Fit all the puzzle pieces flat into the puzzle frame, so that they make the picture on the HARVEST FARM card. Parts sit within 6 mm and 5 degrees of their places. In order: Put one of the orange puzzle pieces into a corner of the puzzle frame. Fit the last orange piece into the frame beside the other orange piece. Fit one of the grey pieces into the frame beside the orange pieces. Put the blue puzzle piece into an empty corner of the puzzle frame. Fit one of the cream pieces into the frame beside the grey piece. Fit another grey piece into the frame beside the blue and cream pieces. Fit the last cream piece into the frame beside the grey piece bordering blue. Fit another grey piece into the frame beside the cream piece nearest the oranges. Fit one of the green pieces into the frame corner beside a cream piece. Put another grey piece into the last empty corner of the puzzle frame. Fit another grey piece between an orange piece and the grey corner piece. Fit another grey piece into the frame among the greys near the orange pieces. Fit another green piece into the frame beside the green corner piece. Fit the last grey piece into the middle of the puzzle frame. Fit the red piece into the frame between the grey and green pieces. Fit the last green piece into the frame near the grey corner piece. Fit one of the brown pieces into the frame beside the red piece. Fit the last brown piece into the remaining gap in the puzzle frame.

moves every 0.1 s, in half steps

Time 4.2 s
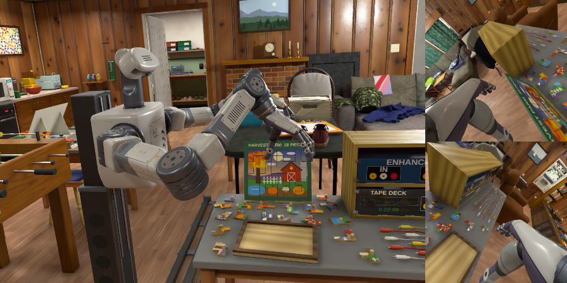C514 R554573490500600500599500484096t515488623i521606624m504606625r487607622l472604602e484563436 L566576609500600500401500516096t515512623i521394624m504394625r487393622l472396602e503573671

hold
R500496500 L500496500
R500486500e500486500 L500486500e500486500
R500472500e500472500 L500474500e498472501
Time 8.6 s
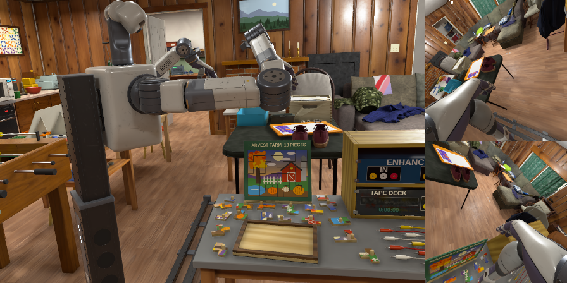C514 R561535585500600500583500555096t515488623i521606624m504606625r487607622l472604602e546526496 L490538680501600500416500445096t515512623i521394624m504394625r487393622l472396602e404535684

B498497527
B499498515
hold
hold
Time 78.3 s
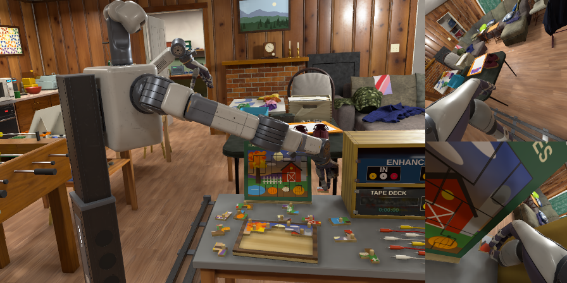C514 R607633575513599497547496588003t515538625i524554625m506557626r490541560l479540554e542556496 L485538682500600500419500442096t515512623i521394624m504394625r487393622l472396602e397535683

R467498439503536503500i499497499r500501498
R465500436503538503500t500507498i499496499m500496498
R466500434503538503500l500501499
R466500434501538502500
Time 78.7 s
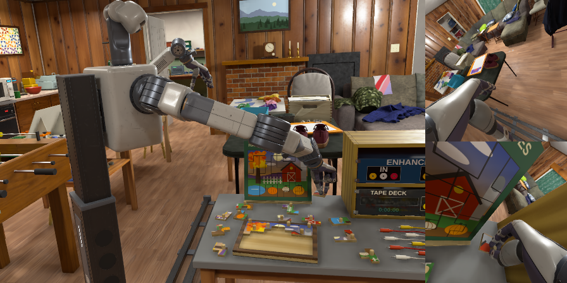C514 R600632564511599495566496575003t515538625i524554625m506557625r490542558l478540553e539554480 L485538682500600500419500442096t515512623i521394624m504394625r487393622l472396602e397535683

R467500436501538502500
R466500434501538502500
R467500436501536502500
R466500434500536500500
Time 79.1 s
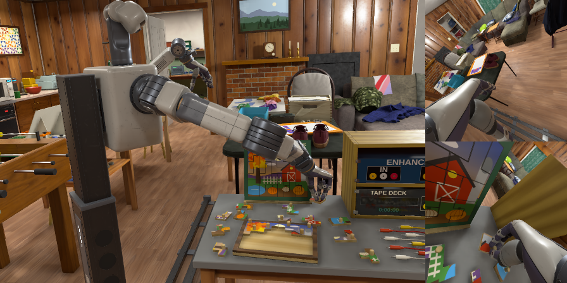C514 R592632548509599493586496552003t515538625i524554625m506557625r490542558l478541553e534554469 L485538682500600500419500442096t515512623i521394624m504394625r487393622l472396602e397535683

R466500434500538500500
R466500434500538500500
R466500437500536500500
R465502436500536500500
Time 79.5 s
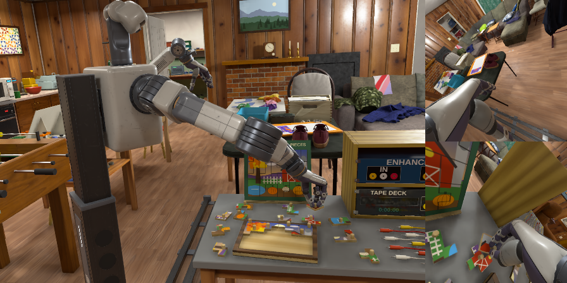C514 R585632534507599492596495527003t515538625i524554625m506557625r490542558l478541553e529552460 L485538682500600500419500442096t515512623i521394624m504394625r487393622l472396602e397535683

R466502434498538501500
R466502434498538501500e488478473
R466500434500536500500
R467500436499536498500
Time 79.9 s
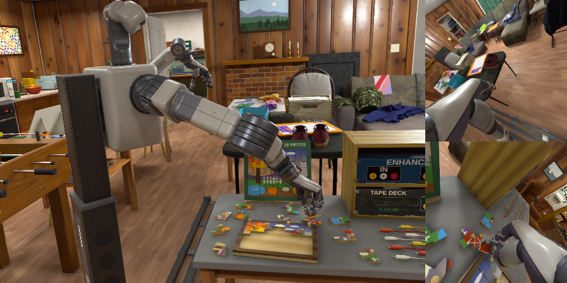C514 R577632521505599490600495500003t515538625i524554625m506557625r490542558l478541553e526548454 L485538682500600500419500442096t515512623i521394624m504394625r487393622l472396602e397535683

R467500436497536500500
R466500434497536500500
R465502436497536500500
R466502437499538498500
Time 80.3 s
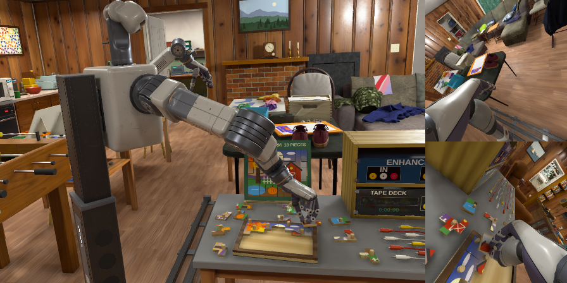C514 R570632507503599488596494474003t515538625i524554625m506557625r490542558l478541553e523545449 L485538682500600500419500442096t515512623i521394624m504394625r487393622l472396602e397535683

R470500442499536498500
R476500452497532500500
R483504467497524500500
R490512482498514501500
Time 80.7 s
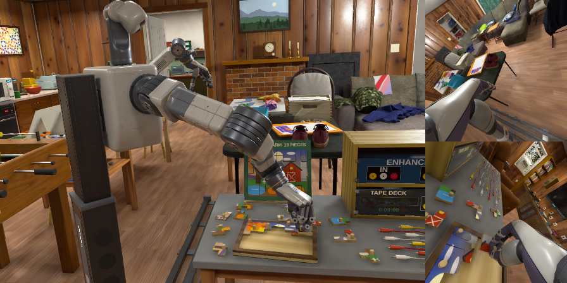C514 R565633497501599486588493453003t515538625i524554625m506557625r490542558l478541553e521543447 L485538682500600500419500442096t515512623i521394624m504394625r487393622l472396602e397535683

R496518493
R499522498
R500520500
R500514500
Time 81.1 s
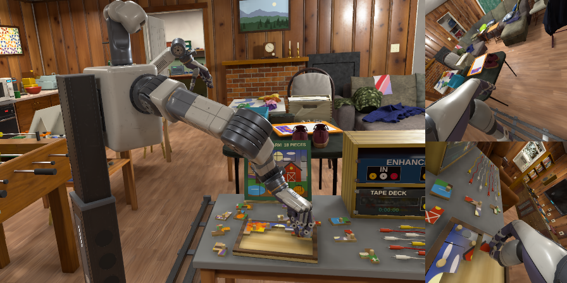C514 R564637496500599486587493451003t515538625i524554625m506557625r490542558l478541553e522545448 L485538682500600500419500442096t515512623i521394624m504394625r487393622l472396602e397535683

R501508502
hold
hold
hold
R498500501500498500500
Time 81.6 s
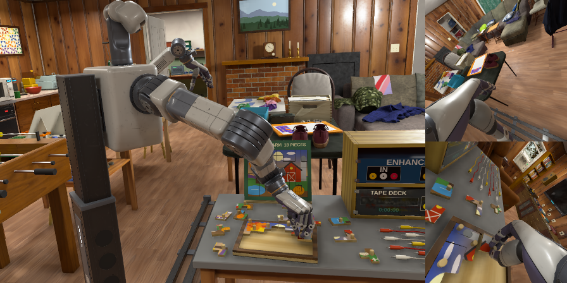C514 R564638496500599486587493451003t515538625i524554625m506557625r490542558l478541553e522546448 L485538682500600500419500442096t515512623i521394624m504394625r487393622l472396602e397535683

R498502501500494500500
R498506501
R500510500
R500512500
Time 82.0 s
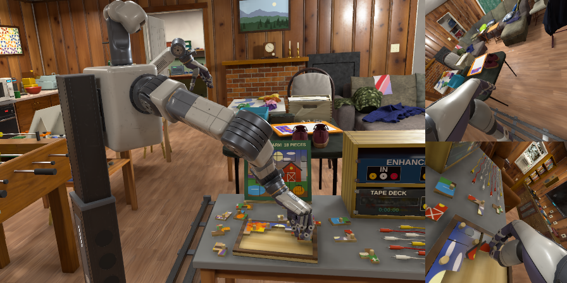C514 R564639496500599486588493453003t515538625i524554625m506557625r490542558l478541553e522546448 L485538682500600500419500442096t515512623i521394624m504394625r487393622l472396602e397535683

R501510502
R503508503t499508498i499498500r499500499
R507506505
R507504505
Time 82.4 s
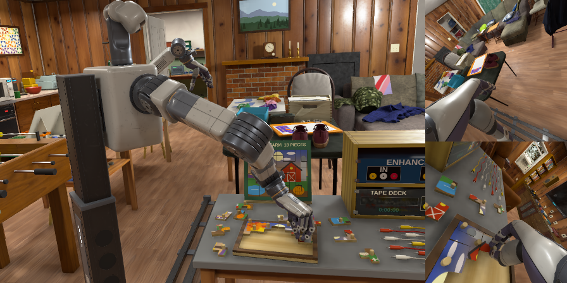C514 R565641497500599486588493453003t514538625i524555626m506557625r490542558l478541553e522548449 L485538682500600500419500442096t515512623i521394624m504394625r487393622l472396602e397535683

R504504505
hold
R500502500t500505498m500497498
Rm500496498r500500501
Rt500506498i500497499m500495498
Rt500505498i500498499m500496498
R500502500t500502500i500499500m500499500r500500499
R500504500t500499500i500502500m500501500r500500499
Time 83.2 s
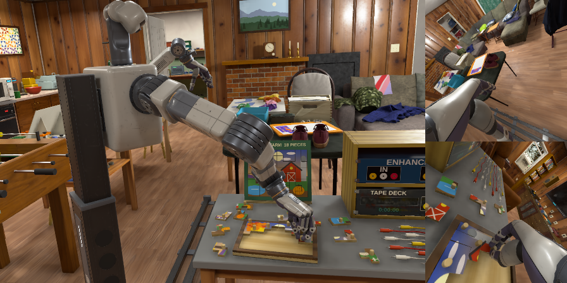C514 R565641497500599486588493453003t514538625i524554626m506557625r490542558l478541553e522548450 L485538682500600500419500442096t515512623i521394624m504394625r487393622l472396602e397535683

Rt500497500i500504500m500504500
R500502500t500495500i500506500m500506500
R500498500t501494500i500510500m500506500r500500502l500500502
R500490500t501497500i500509500l501497503
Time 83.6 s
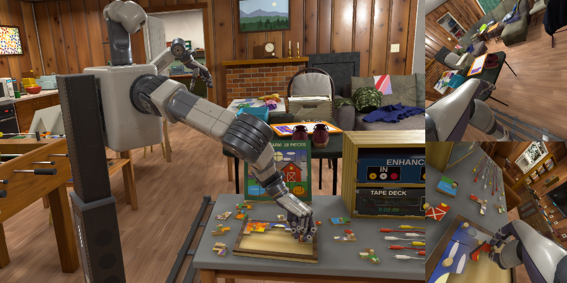C514 R565641497500599486588493453015t514532625i524561626m506564625r490542559l478541553e522548450 L485538682500600500419500442096t515512623i521394624m504394625r487393622l472396602e397535683

R501478507i500505500m500499500r500499506l501498504
R497468518503500500500t500498500m501499500l500500503
R492472540506502501500t500498500i500499500r500500503l500500503
R487482566507502499500r500500502
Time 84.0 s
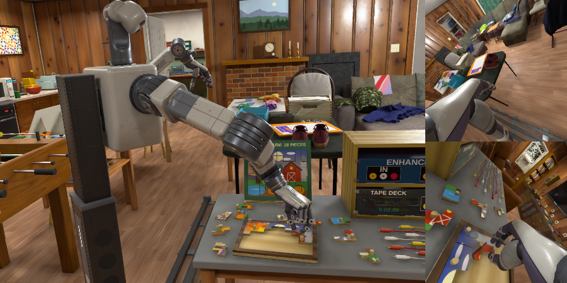C514 R564635503500599489588494453018t515531625i524564626m507563625r490541564l478540558e523547450 L485538682500600500419500442096t515512623i521394624m504394625r487393622l472396602e397535683

R482494591508502501500r500500502l501499502e523540543
R479498603508502501500e526548556
R479500606508502501500e524552563
R479500603510502499500r500499501e520552564
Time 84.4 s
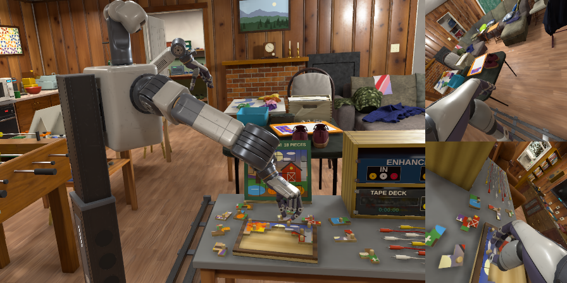C514 R560635524500600495587498451018t515530625i524563626m507563625r490541565l479539559e527556460 L485538682500600500419500442096t515512623i521394624m504394625r487393622l472396602e397535683

R480500592510502499500e516544560
R485500572507502499500e513534549
R492504543
R494512521503500500500
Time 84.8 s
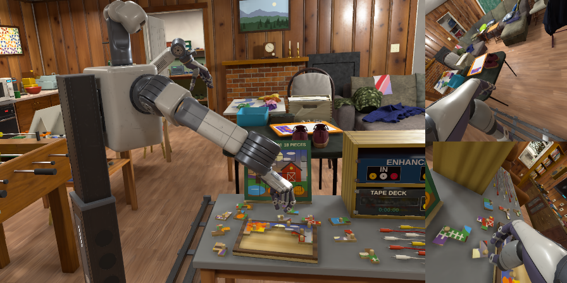C514 R557635537500600499587499450018t515530625i524563626m507563625r490540566l479539559e530564471 L485538682500600500419500442096t515512623i521394624m504394625r487393622l472396602e397535683

R498516507
R500518500
R500514500
R500510500
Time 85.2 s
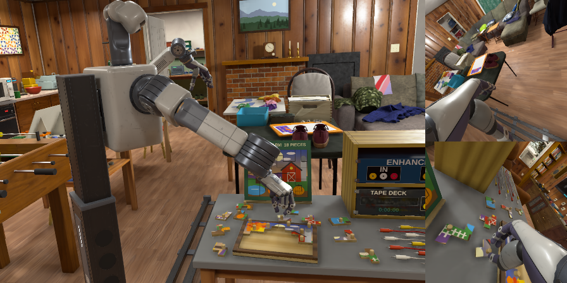C514 R557639538500600500587500450018t515530625i524563626m507563625r490540566l479539559e530566472 L485538682500600500419500442096t515512623i521394624m504394625r487393622l472396602e397535683

hold
hold
hold
R500506500
R500512500
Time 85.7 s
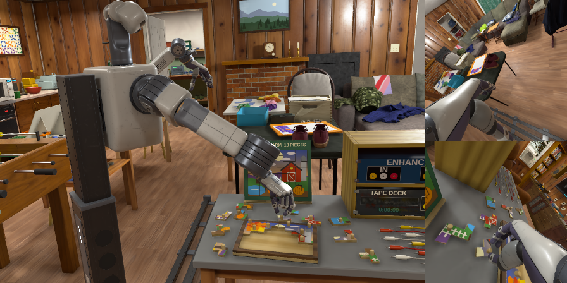C514 R557639538500600500587500450018t515530625i524563626m507563625r490540566l479539559e530566472 L485538682500600500419500442096t515512623i521394624m504394625r487393622l472396602e397535683

R500518500
R500520500t500506500i500494500m500495500
R500516500
R500512500i500494500m500495500
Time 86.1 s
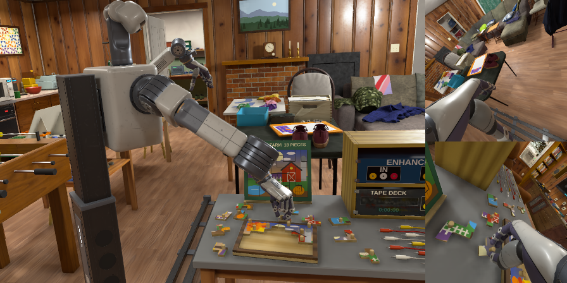C514 R557643538500600500587500450011t515534625i524559626m507560626r490540566l479539559e529568472 L485538682500600500419500442096t515512623i521394624m504394625r487393622l472396602e397535683

Rt500505500i500494500m500494500
Rt500505500i500494500m500494500
Rt500501500i500493500m500499500
Rt501505498i499498498m499498498
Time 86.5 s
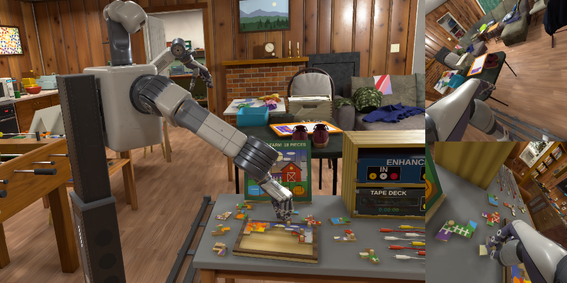C514 R557644538500600500587500450004t515536625i525555627m507556626r490540566l479539559e529568473 L485538682500600500419500442096t515512623i521394624m504394625r487393622l472396602e397535683

R500500500t501509497i498497498m499496498r500500497l500501498
R500494500t501508497i499499498m499497498l501500497
R500484500t501505498i499498499m500498499r500500497
R500468497500502500500r500500497l500500498
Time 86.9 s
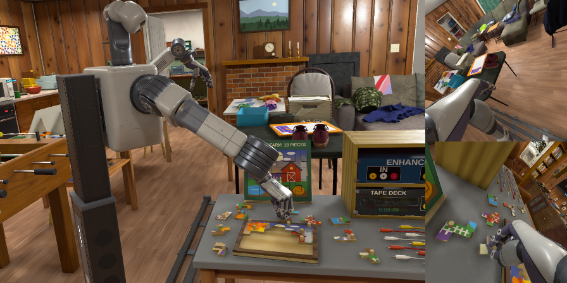C514 R557643538500600500587500450003t515538624i524555626m506556625r490540564l479539557e529567472 L485538682500600500419500442096t515512623i521394624m504394625r487393622l472396602e397535683

R497454490l500501498
R493454470500508500500r500501498
R489462446499512498500
R483480420499516498500e488458445
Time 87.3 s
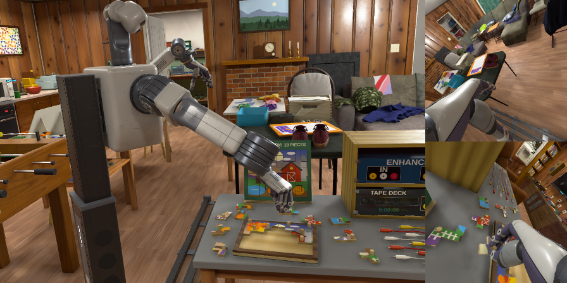C514 R556634534500600500585500447004t515537624i524556626m506556625r490540561l479540555e529562466 L485538682500600500419500442096t515512623i521394624m504394625r487393622l472396602e397535683

R477494404499518498500
R477500407499518498500
R481502422499516498500
R490506451499512498500
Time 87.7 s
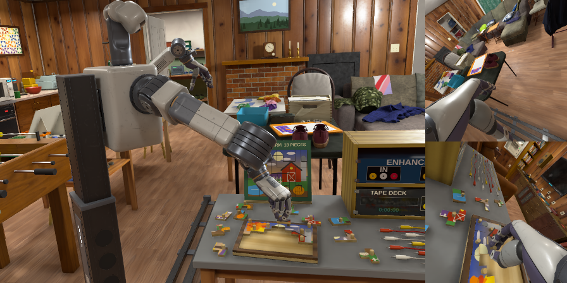C514 R551633513502600499577498436004t515537624i524556626m506556625r490541561l479540555e524553454 L485538682500600500419500442096t515512623i521394624m504394625r487393622l472396602e397535683

R495512478500506500500
R498520491
R500524497t499504499r500501499
R500518500
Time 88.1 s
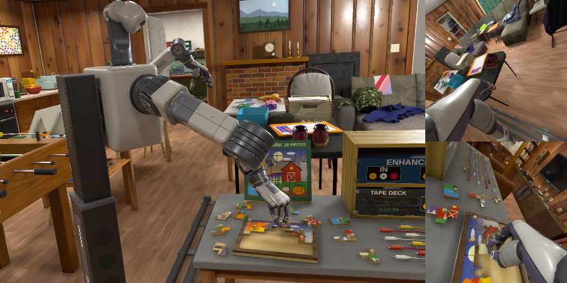C514 R551636510502600499575498434004t515537624i524556626m506556625r490541561l479540555e523554453 L485538682500600500419500442096t515512623i521394624m504394625r487393622l472396602e397535683

R500510500
hold
R500502503
hold
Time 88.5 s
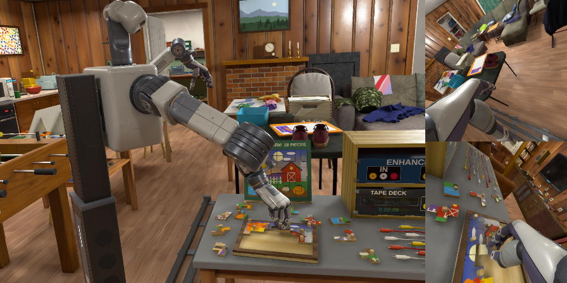C514 R551638510502600499575498434004t514537624i524555626m506556625r490541560l479540555e523554454 L485538682500600500419500442096t515512623i521394624m504394625r487393622l472396602e397535683

R500500500
Rt501505499m500497499r500500499l500500499
R500502500497502500500i499497499
R501502502496504501500
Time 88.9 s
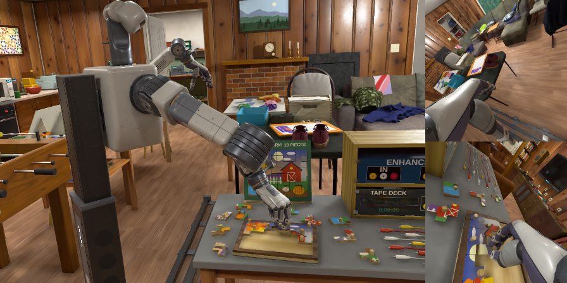C514 R551638511502600498574497433004t515537624i524555626m506556625r490541559l478540554e524555454 L485538682500600500419500442096t515512623i521394624m504394625r487393622l472396602e397535683

R501504502496504501500
R501504502496502501500
R501506502
R501508502498500501500
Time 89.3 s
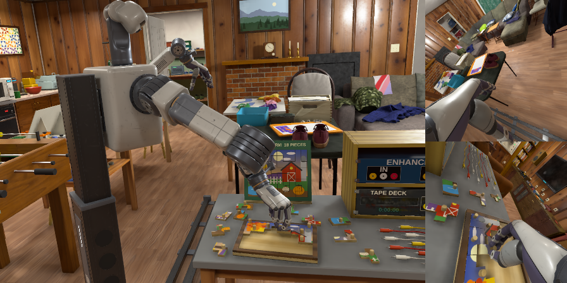C514 R551639511501600495573496432004t515537624i524555626m506556625r490541559l478540554e524557456 L485538682500600500419500442096t515512623i521394624m504394625r487393622l472396602e397535683

R500510500
R500510500
R503508503
R504506505500502500500
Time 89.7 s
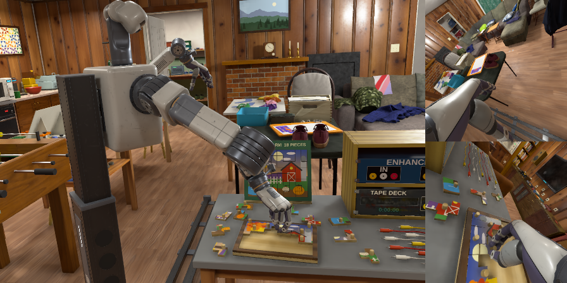C514 R551641511501600495573496432004t515537624i524555626m506556625r490541559l478540554e524558457 L485538682500600500419500442096t515512623i521394624m504394625r487393622l472396602e397535683

R504504505
R503504503
hold
Rt500506498r500501499l500501499
Ri500496499m500497498
hold
Rt500505499i499497499m500497499
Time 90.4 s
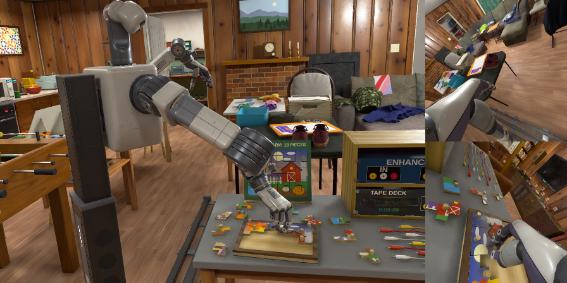C514 R552641512501600495573496432003t514537624i524555626m506556625r490542558l478541553e524559457 L485538682500600500419500442096t515512623i521394624m504394625r487393622l472396602e397535683

R501504502t500502500i499500500m500499500
Rt500499500i499502500m500501500
Rt500497500i500504500m500503500
Rt500495500i500505500m500505500
R500498500i500505500
R500490500t500498500
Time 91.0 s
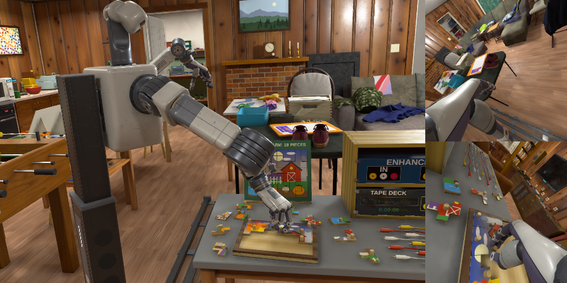C514 R552641512501600495573496432012t514533625i523558625m506561625r490542558l478541553e524559457 L485538682500600500419500442096t515512623i521394624m504394625r487393622l472396602e397535683

R498476504500496500500i500504500r500499501l500499501
R494468515500492500500t501498500i500503500m500502500r500500502l501498503
R484472540501484502500r500500502l500499503
R473484564501478502500r500500502e513516528
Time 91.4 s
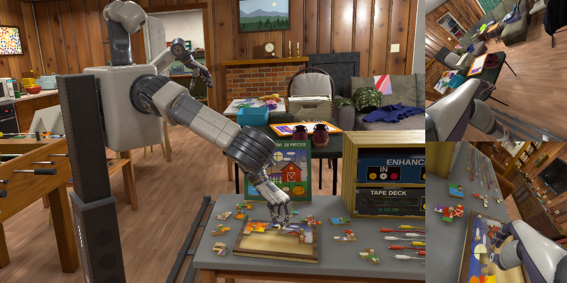C514 R550636515501600495577496436017t515531625i523563625m506563625r490542560l478540555e525558457 L485538682500600500419500442096t515512623i521394624m504394625r487393622l472396602e397535683

R464494585501472502500r500500502l500500502
R459498597501468502500
R457500601501468502500r500500502
R457498604503468500500r500500502l500500502e514542567
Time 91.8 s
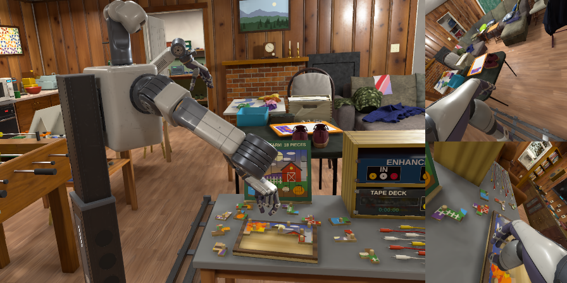C514 R542635535501600497589498454018t515531625i523563625m506563625r490542562l478540557e528566468 L485538682500600500419500442096t515512623i521394624m504394625r487393622l472396602e397535683

R455500602503468500500e513538572
R457500604504468502500r500500502e510536575
R457500601503468503500l501500501e506534576
R459500597501468502500r500499501e503528576
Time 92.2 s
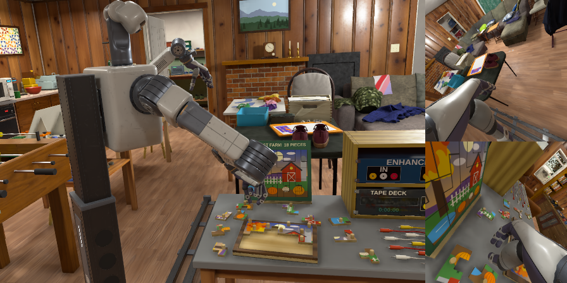C514 R534635554500600499596499473018t515531625i523563625m506563625r490542564l478540559e530574484 L485538682500600500419500442096t515512623i521394624m504394625r487393622l472396602e397535683

R462500589503470500500r500499501e501522567
R469500573503474500500e501514554
R480506545503482500500r500499501
R490510522503490500500
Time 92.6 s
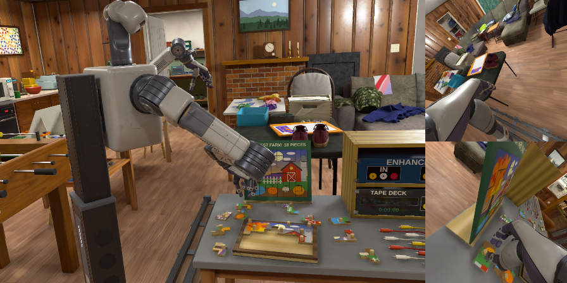C514 R527635571500600499600500493018t515531625i523563625m506563625r490541565l479539559e530577496 L485538682500600500419500442096t515512623i521394624m504394625r487393622l472396602e397535683

R497516505
R500518500
R500514500
R500508500
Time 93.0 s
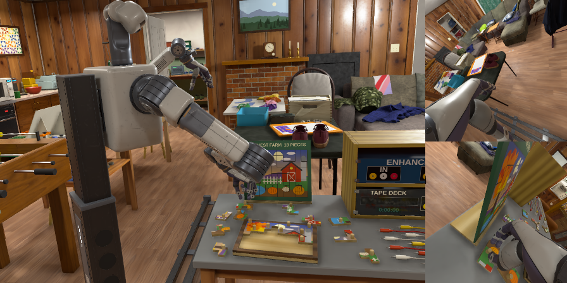C514 R526638573500600500600500496018t515531625i523563625m506563625r490540566l479539559e529579496 L485538682500600500419500442096t515512623i521394624m504394625r487393622l472396602e397535683

R500504500
hold
hold
R500506500
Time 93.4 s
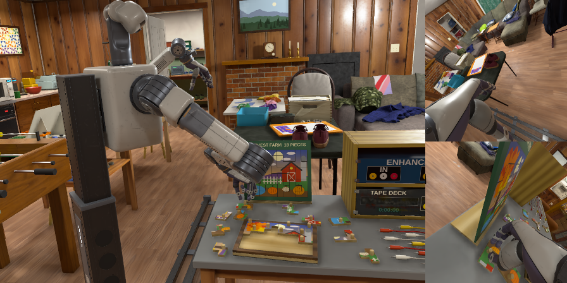C514 R526639573500600501600500496018t515531625i523563625m506563625r490540566l479539559e529579496 L485538682500600500419500442096t515512623i521394624m504394625r487393622l472396602e397535683

R500512500
R500518500
R500520500t500506500i500495500m500495500
R500516500
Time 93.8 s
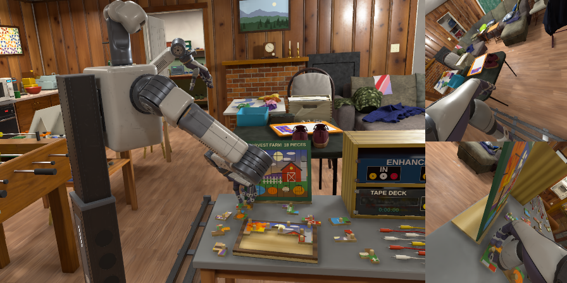C514 R526643573500600500600500496013t515533625i523561625m506561626r490540566l479539559e528580496 L485538682500600500419500442096t515512623i521394624m504394625r487393622l472396602e397535683

R500512500i500495500m500494500
Rt500505500i500495500m500494500
Rt500505500i500495500m500494500
Rt500500499i500495500m500500499
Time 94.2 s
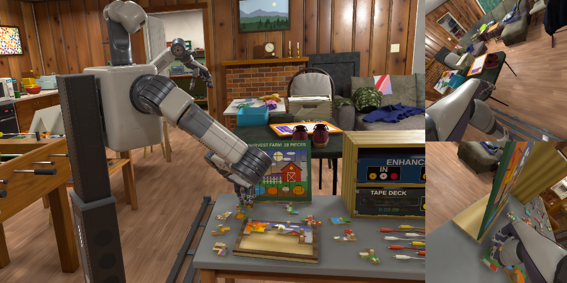C514 R526644573500600500600500496005t515536625i524556626m507556626r490540566l479539559e528580496 L485538682500600500419500442096t515512623i521394624m504394625r487393622l472396602e397535683

Rt500504498i500499499m500498498
Rt501509496i499498498m500496497r500500497l500500498
R500494500t501507498i500500499m500497499
R500486500i500499499l500500497
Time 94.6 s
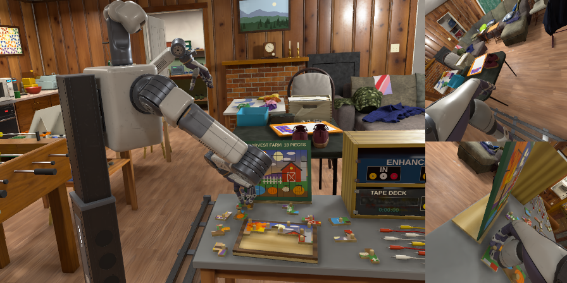C514 R526643573500600501600500496004t515537624i524556625m507556625r490540564l479539557e528580496 L485538682500600500419500442096t515512623i521394624m504394625r487393622l472396602e397535683

R502468499i500498499r500500497
R503456495497504500500i499497499l500500498e513484500
R509454482497512500500e513482494
R516462466500522500500r499501498l500501498e509484482
